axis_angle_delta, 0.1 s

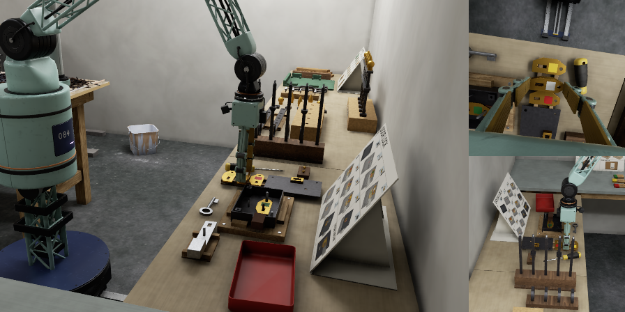R 830 -43 810, -1 0 -100, 0 100 0, 90. Base. Camera 1087 -1349 1362, -20 91 -35, 97 23 4

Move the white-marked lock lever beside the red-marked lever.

position: 0.0 0.0 -0.7; rotation: 0.26 -0.96 -0.07 0.3; gripper: 7.8
base: 0.0 0.0 0.0
